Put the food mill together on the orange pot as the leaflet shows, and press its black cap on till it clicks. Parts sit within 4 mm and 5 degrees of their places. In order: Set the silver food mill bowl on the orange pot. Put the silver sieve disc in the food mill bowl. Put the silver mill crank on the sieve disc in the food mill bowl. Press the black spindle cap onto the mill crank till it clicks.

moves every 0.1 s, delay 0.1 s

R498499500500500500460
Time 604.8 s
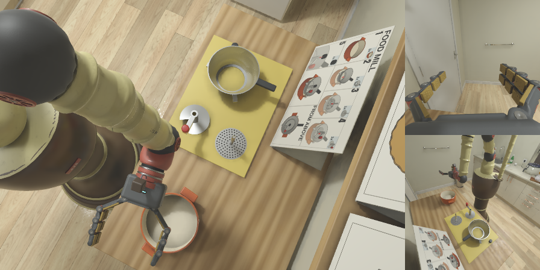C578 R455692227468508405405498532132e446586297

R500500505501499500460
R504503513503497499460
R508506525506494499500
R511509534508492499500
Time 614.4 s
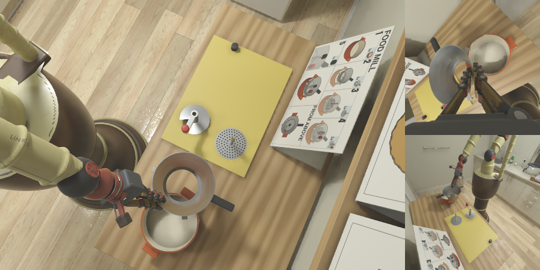C578 R469723256547587485420535452004e376585303

R474514460498502497500e506509487
R478514464498502498500e509504484
R482512473499502499500e506505487
R487504482e504502491
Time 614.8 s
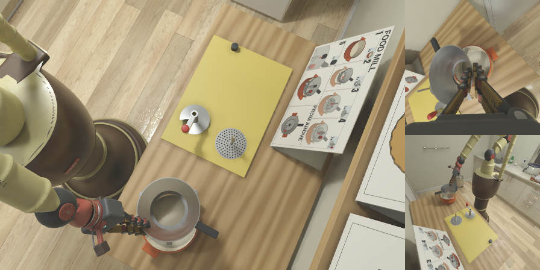C578 R459730240550585483420538453004e375592300

R490501489e503501493
R493500493e503501494
R495500496e503502496
R498499498500501499500e502502499
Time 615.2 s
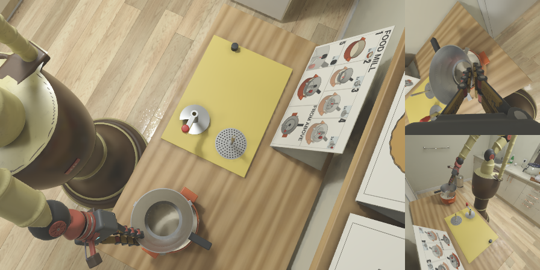C578 R455732234550584481420537453004e376592296

Re500502499
hold
hold
hold
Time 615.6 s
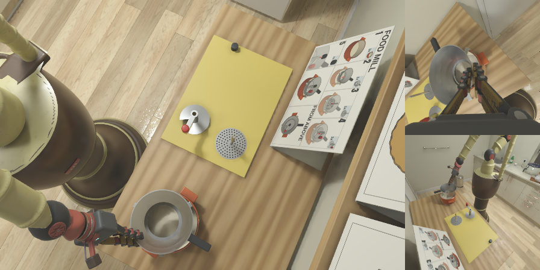C578 R455732233550584481419537454004e376592296

R501504500502502496500
R503510500503505494500
R503514500503507494500
R503514501502506495500
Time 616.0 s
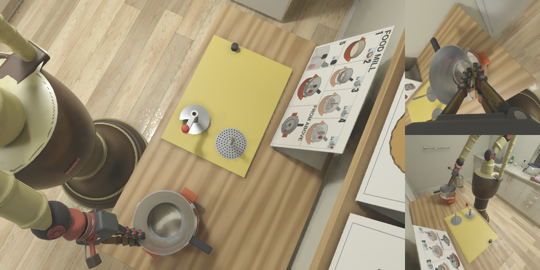C578 R456735233553582480419542459004e378594294

R501512501502504497500
R499510501
R498508501
R498508501
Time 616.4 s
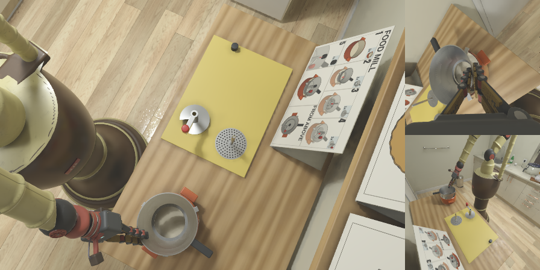C578 R457741233554581479418545464004e381596290

R499505500
R499503500
hold
R498499501
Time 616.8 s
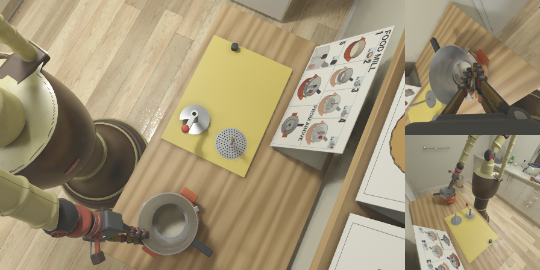C578 R457744233554581479419545464004e383598288

hold
hold
hold
hold
R499499501
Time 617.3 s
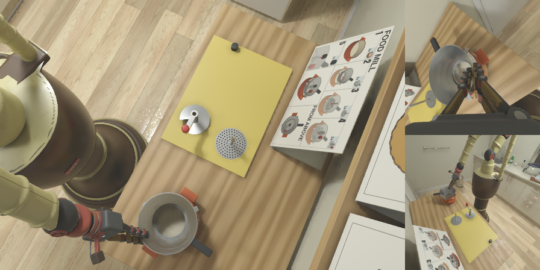C578 R457744233554581479418545464004e383598288

hold
hold
R499500501500500500534
hold
hold
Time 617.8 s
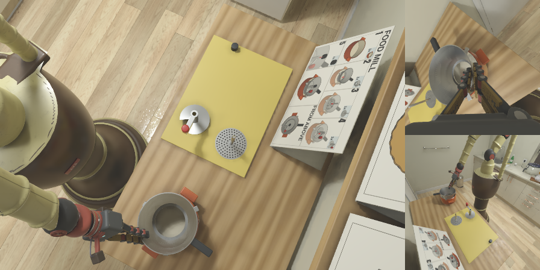C578 R457744233554581479418545464004e384598288

hold
R499499500
hold
hold
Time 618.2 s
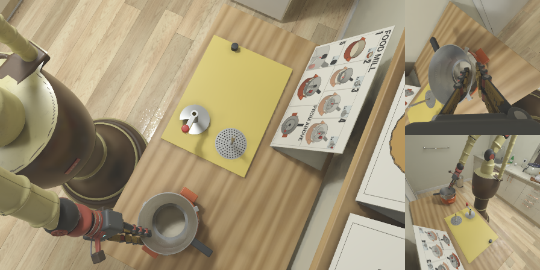C578 R457744233554581479418545464022e384598288

hold
hold
hold
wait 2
R494491502500500500510
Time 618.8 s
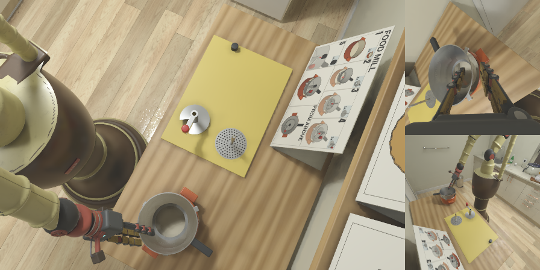C578 R457744233554581479418545464040e384598288

R488482505
R482472507
R480467510500499500500
R493467518498496501500
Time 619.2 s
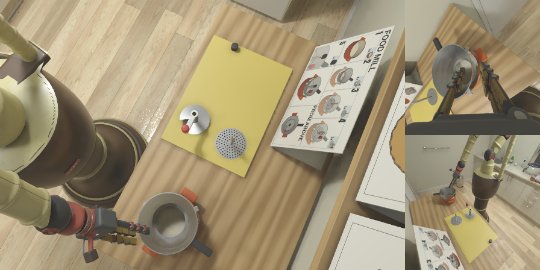C578 R453738235554581479418545464040e380592291

R510472527496493502500
R525480535495491503500
R533487538494490503500
R536492539494489503500
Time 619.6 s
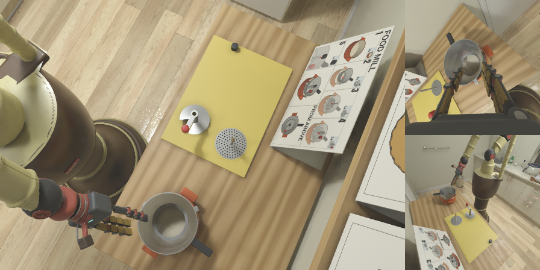C578 R455727245554581479420541455050e375584300

R536494539495489503500e507502506
R535495539495489503500
R535497538495489503500
R536497538494489503500
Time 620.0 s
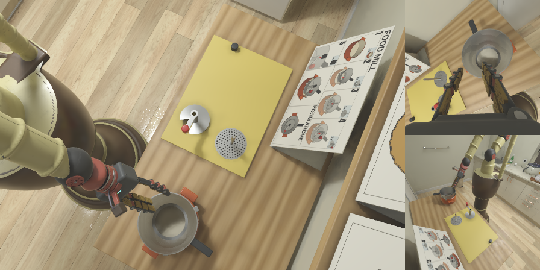C578 R471725262552583479426532441050e375586305

R536498538494489503500
R537500538495489502500
R536501537495489502500
R536501537494489503500
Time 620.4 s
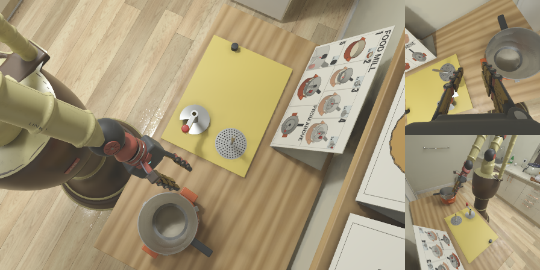C578 R486725278551583479435522428050e381591307

R537502537494489503500
R537504536495490502500
R536506535495490502500
R535507534495490502500
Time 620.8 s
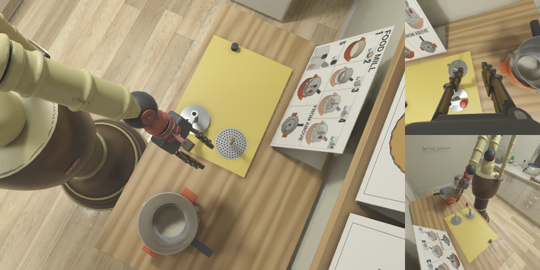C578 R503727293550584479445512417050e394594309

R533509531495490502500
R526511524496492502500
R519511517497493501500
R512510510498495501500
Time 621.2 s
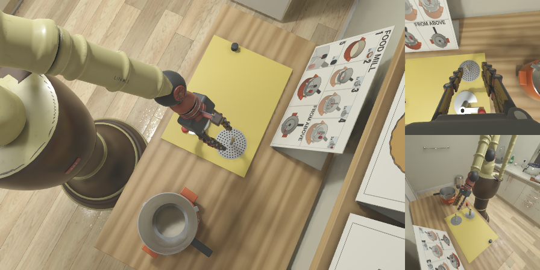C578 R517732306549585479456503410050e409598314

R507508505499497500500
R503506502499498500500
R501504500
hold
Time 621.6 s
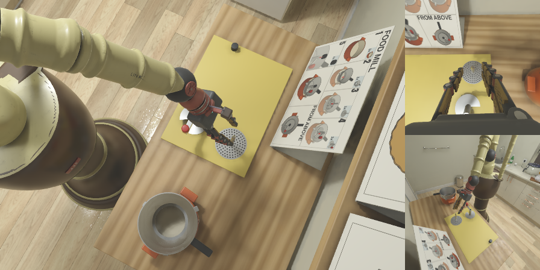C578 R521736309549585479461500408050e414602315

hold
R498498500
hold
hold
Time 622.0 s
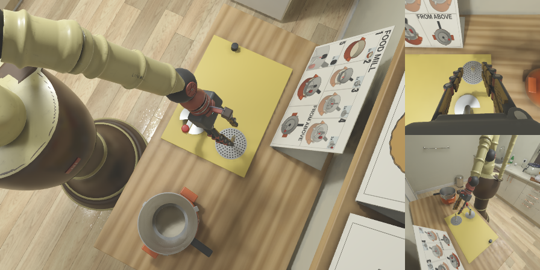C578 R521737309549585480461500408050e414602315

R499498500
R501503499
R503510499500499500500e513509501
R505518498e518513501
R506523498
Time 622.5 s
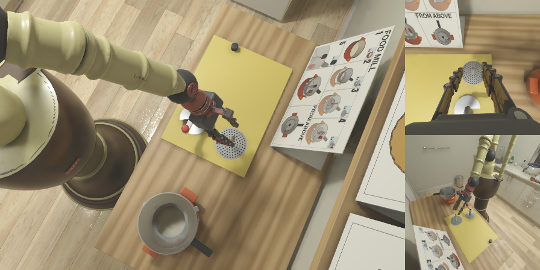C578 R522739309549585480462500408050e416604316

R504524498e517520501
R503518498500500499500e515515501
R501512498
R499508499
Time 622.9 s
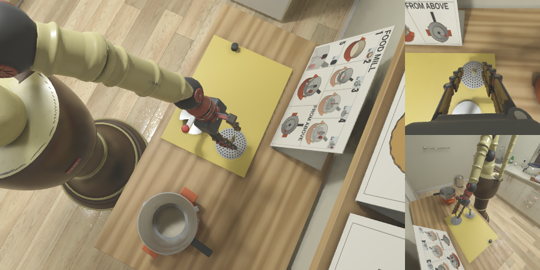C578 R525749308549585480462500408050e422610316

R498504499
hold
R499499500
hold
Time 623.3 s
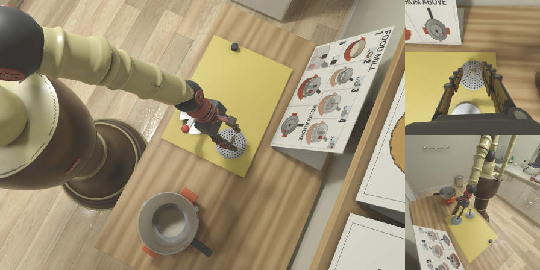C578 R525752308549585480462500408050e423613316

hold
R499498499500500500460
R499497499500500500460
R498498500500500500460
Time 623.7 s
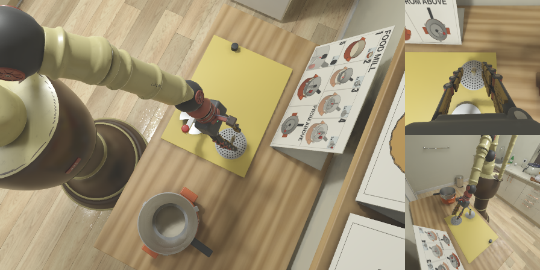C578 R525752308549585480462500408050e423613316

R498498500
R498498500500500499460
R499498500500500499463
R498498500
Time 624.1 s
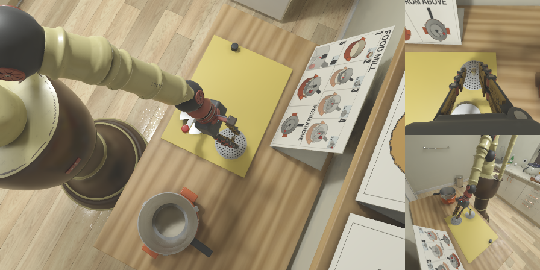C578 R525752308549585480462500408028e423613316

hold
hold
hold
R498493500
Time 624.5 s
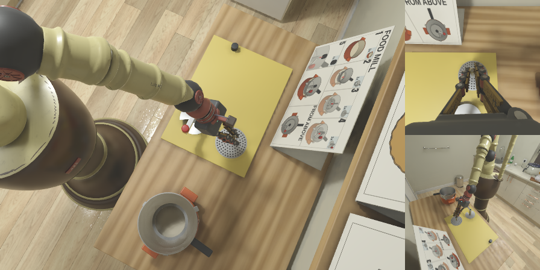C578 R525752308549585480462500407011e423613316

R498484499500501500500
R497471498500503500500
R494460495500505500500
R490454489500507500500
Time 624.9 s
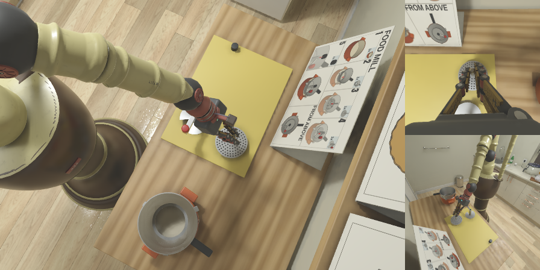C578 R525747308549585479460500408011e422608316

R484453481500508501500
R479456473500508501500
R476460468500508500500
R472466464500509500500
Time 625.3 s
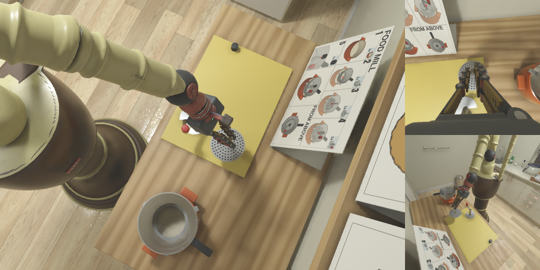C578 R520728301547585475451501413011e415593313

R470470462499509501500e478479490
R468475460499509501500e477484490
R467479459499509501500
R466483457500509500500
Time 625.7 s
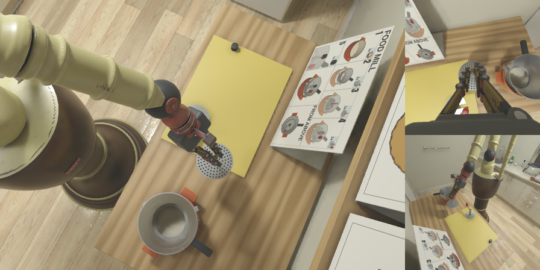C578 R508716285543585469441501419011e403584309

R466485456500509500500
R465489456499509501500
R465492456499509501500
R466494456499509500500
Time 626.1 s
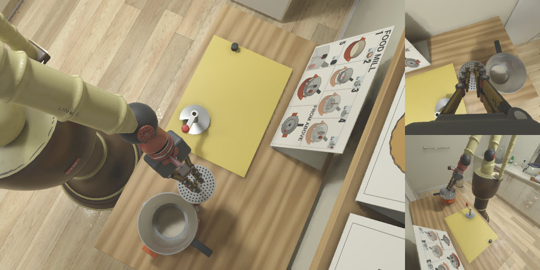C578 R494711268539585465432501427011e393578305

R467497457499509500500
R469501463499508501500
R475504470499506501500
R482505478499505500500
